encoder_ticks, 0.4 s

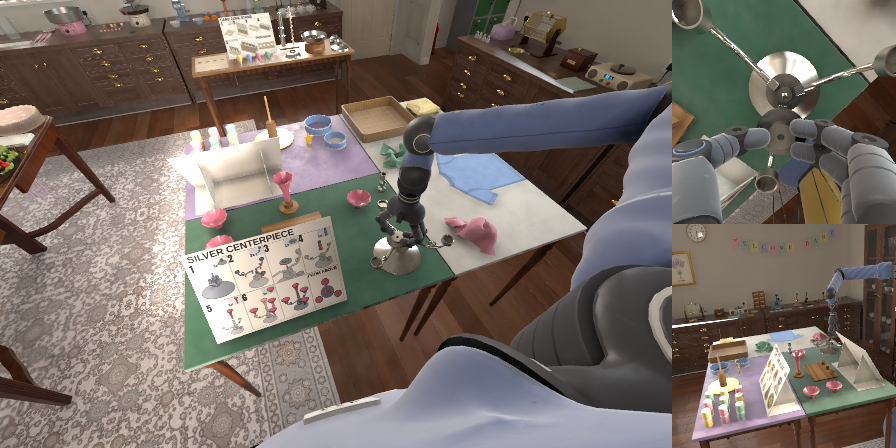R joints 88 71 -107 123 -75 -12 -72, 544 -462 158, 1 -1 -100, -83 -55 0, 23, tips 0 -28 159, 15 16 160, -15 19 161. Torso joints 833. Base. Head -24 49. Camera 122 -67 867, 60 -25 -76, -41 -91 -2
3054,2854,826,3451,1191,1912,1224,23,0,-28,159,15,16,160,-15,19,161,833,0,0,2048,1776,2605

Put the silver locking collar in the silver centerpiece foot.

3053,2855,825,3451,1190,1912,1223,8,0,-9,149,15,2,153,-15,2,151,833,0,0,2047,1776,2605
